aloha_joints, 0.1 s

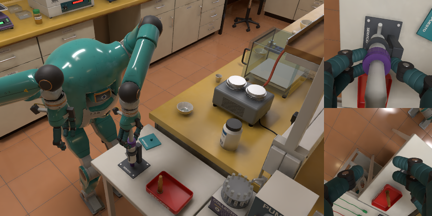R joints 145 91 -86 101 119 -109 -88, 440 -313 301, 0 0 -100, -68 73 0, 39, tips 0 -29 145, 12 28 146, -12 28 146. L joints 162 23 -125 82 -30 63 158, 471 -79 158, 0 -1 -100, -15 99 -1, 28, tips 0 23 145, 12 -22 146, -12 -22 146. Torso joints 379. Base. Camera 1099 -540 968, -55 54 -64, 68 73 3
[2.833, 0.409, -2.187, 1.437, -0.532, 1.092, 2.750, 0.22, 0.000, 0.023, 0.145, 0.012, -0.022, 0.146, -0.012, -0.022, 0.146, 2.538, 1.589, -1.503, 1.769, 2.071, -1.902, -1.535, 0.31, 0.000, -0.029, 0.145, 0.012, 0.028, 0.146, -0.012, 0.028, 0.146, 0.379, 0.000, 0.000, 0.000]

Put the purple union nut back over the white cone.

[2.725, 0.477, -2.018, 1.443, -0.728, 1.172, 2.373, 0.11, 0.000, 0.003, 0.138, 0.012, -0.008, 0.142, -0.012, -0.006, 0.140, 2.538, 1.588, -1.503, 1.768, 2.071, -1.903, -1.535, 0.31, 0.000, -0.029, 0.145, 0.012, 0.028, 0.146, -0.012, 0.027, 0.146, 0.378, 0.000, 0.000, 0.000]
